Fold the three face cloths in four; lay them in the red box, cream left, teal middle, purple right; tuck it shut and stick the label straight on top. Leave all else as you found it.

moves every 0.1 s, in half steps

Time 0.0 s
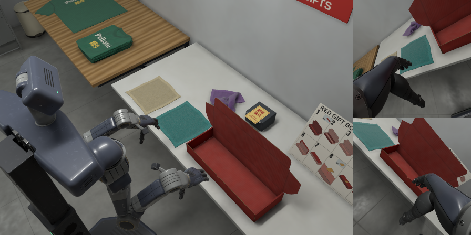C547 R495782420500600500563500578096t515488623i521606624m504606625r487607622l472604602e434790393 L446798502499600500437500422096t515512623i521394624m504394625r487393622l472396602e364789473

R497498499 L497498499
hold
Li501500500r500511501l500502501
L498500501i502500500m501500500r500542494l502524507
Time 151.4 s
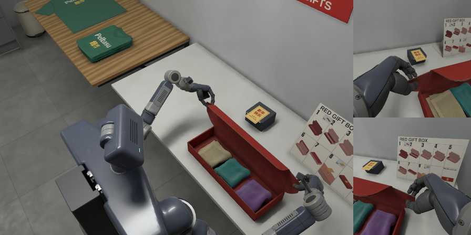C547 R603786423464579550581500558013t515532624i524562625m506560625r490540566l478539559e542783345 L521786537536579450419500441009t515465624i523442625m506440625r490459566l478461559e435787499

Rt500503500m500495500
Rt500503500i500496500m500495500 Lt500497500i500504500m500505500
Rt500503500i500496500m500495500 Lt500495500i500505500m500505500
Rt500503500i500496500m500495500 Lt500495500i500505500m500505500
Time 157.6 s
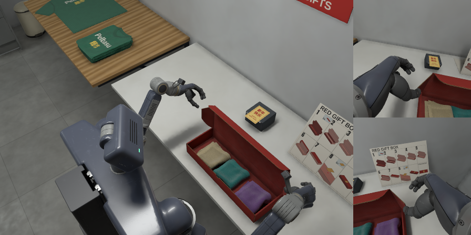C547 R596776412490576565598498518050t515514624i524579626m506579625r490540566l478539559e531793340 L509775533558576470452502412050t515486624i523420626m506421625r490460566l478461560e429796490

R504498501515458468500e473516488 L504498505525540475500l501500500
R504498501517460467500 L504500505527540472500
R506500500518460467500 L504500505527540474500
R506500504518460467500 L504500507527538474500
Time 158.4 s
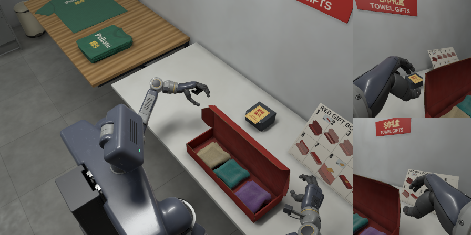C547 R599775414483563576558444559050t515514624i524579626m506579625r490540566l478539559e529795341 L513775536566563459425556464050t515486624i523420626m506421625r490460566l479461560e428797489

R509500510520460466500 L509500508527538472500
R509500510520462466500 L511500507526538470500
R510500511520462466500 L511500507526536470500
R510500511518462467500 L511502507526536470500
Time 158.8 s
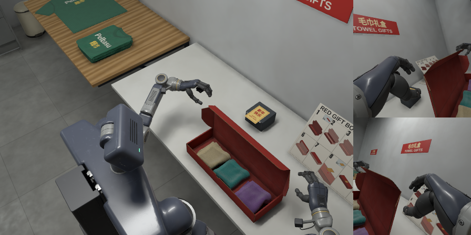C547 R602775417475556579522424561050t515514624i524579626m506579625r490540566l478539559e538789346 L515775537567556452435576498050t515486624i523420626m506421625r490460566l479461560e433789496

R510500511518466467500 L513500508525534473500
R510500511518470471500 L513500508524530475500
R504500507510482484500 L505500503514518485500
R498500501503494495500
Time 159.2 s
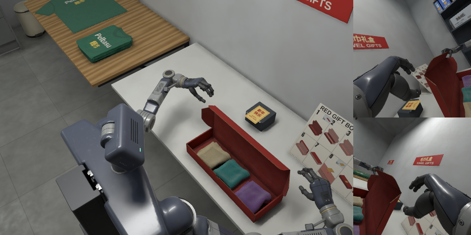C547 R604775419469553579498416555050t515514624i524579626m506579625r490540566l478539559e548777353 L518775539566553447449584519050t515486624i523420626m506421625r490460566l479461560e441777505

R497500497499500498500
L497498499500500500500
R497498499
L499500498
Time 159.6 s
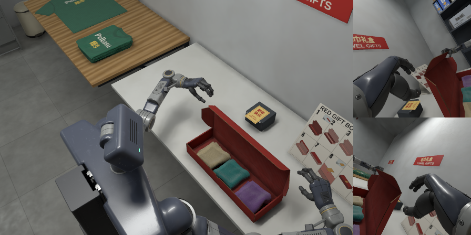C547 R604775419470553579498416555050t515514624i524579626m506579625r490540566l478539559e548776353 L518775539566553447449584519050t515486624i523420626m506421625r490460566l479461560e441776505

hold
hold
hold
L497498499
R485500507 L503500482
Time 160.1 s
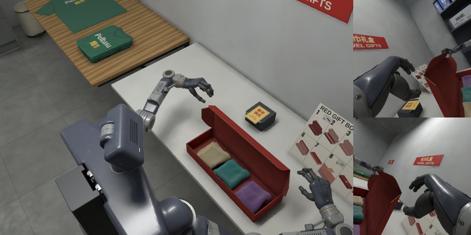C547 R603775419470553579498417555050t515514624i524579626m506579625r490540566l478539559e548777353 L518775538566553447449584519050t515486624i523420626m506421625r490460566l479461560e441776505

R467504521 L512504454
R456506533 L517506437e491556459
R456506538 L520506439
R461506534500498500500e480526504 L520506451
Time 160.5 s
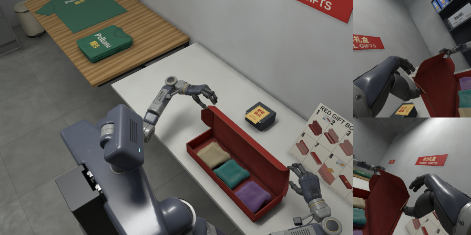C547 R595777427470553579498417555050t515514624i524579626m506579625r490540566l478539559e542785354 L522777526566553447448583519050t515486624i523420626m506421625r490460566l479461560e440787497

R468508525e485518501 L517506463
R472508511504500499500t500501500 L504508467501500497500
R469510495505500496500 L486510469503500495500
R467510483506500492500 L472512471506500492500
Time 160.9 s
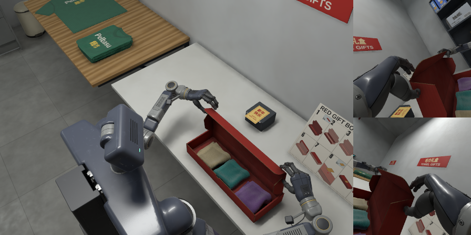C547 R588779428471552580496416553050t514514624i524579626m506579625r490540566l478539559e537790353 L521778520567552448450584521051t514486624i523420626m506421625r490460566l479461560e438793492

R465510476508500491500 L468512473507500489500
R462512473510500491500 L465512471507500489500t502499501
R459516471509500489500t502501500 L461516471507500489500
R459520471508500487500 L458520469508500487500
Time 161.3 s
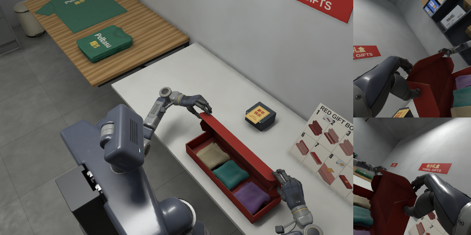C547 R580782422476549583488413548050t514514624i524580626m506579625r490540566l478539559e529797351 L514782514572550451457587526051t514486625i523420626m506421625r490460566l479461560e434799485

R459524471510498486500 L458522469510500486500t502499500
R459526471510498486500t502500500i500498499 L461526471510502486500i501501500
R460528473511500488500t502500500 L463530472510502486500t502499500
R464532474506500492500 L464532474506500492500i501502500
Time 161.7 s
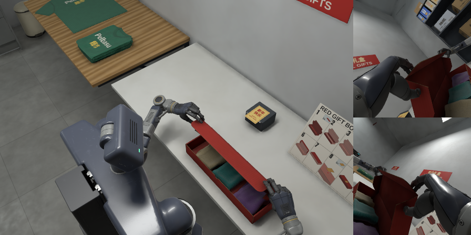C547 R572788416480545587480411541051t514514624i524581625m506579625r490540566l478539559e519804350 L505788508577546455467588533051t515486625i524420626m506421625r490460566l479461560e430805476

R466532473499498498500t502501500i500497500 L465530476499500498500t502499500
R470532472496498506500t502501500 L465530478496502506500
R472532471492500513500e469510489 L464532480492500513500i499502499
R472532473489500516500i499497500 L467534482489500516500i499501499
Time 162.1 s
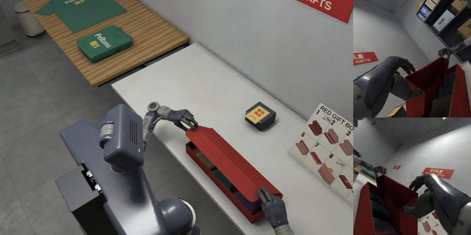C547 R565795410477548585485412545051t516514624i524579625m506581626r490540566l478539559e511807349 L498795503574548453461588529050t516486625i524422625m506420625r490460566l479461560e427808469

R473534475489500516500 L468534481489502516500i499499500
R475538476489500516500i499500500 L469538483488502514500
R478540478488500514500t499500500i500501500m500497499 L472540484488500514500t500500499m501501500
R479542480490498514500 L474540485490500514500t499500500m501502500
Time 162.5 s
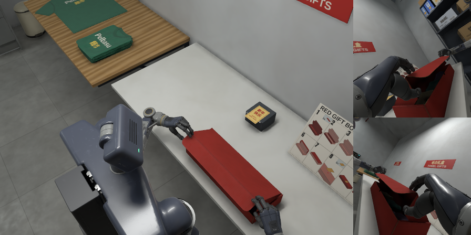C547 R560804405471552581495415553050t516515624i523578625m506581625r490540566l478539559e505809348 L491804499568552448452585521050t516485624i523420625m506420625r490460566l479461560e424810463

R479544482490498514500i501501500m500496499 L477542487490500516500
R480544483488500514500 L479544488490500514500
R482546485490500514500 L481546487490500514500
R486534488493500511500m501496499 L484536490493500511500m499500500
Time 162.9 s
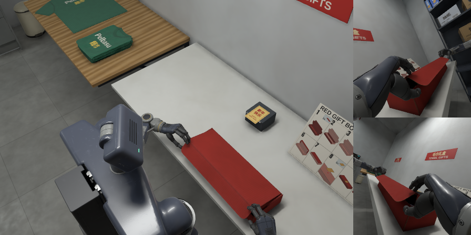C547 R556814402465554577504419559050t516515624i524579625m506580625r490540566l478539559e501810349 L486814497563554444443581514050t516485625i523420625m507421625r490460566l479461560e423811459

R492516494 L492516494497500505500
R497502499498500501500m500497500
hold
hold
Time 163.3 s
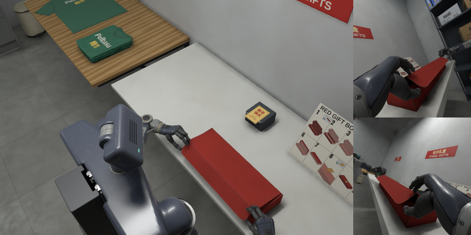C547 R555815401465554576505420560049t516515624i524579625m507578625r490540566l478539559e500810349 L486815496562555444442580514050t516485625i523420625m506421625r490460566l479461560e423811459

R508478504504500492500 L508476504504500494500
R514456510508500487500 L514454510510500486500
R518448511511500484500m500499500 L515446514512500486500
R520446510512500486500m499500500 L514446517510500486500e498494526
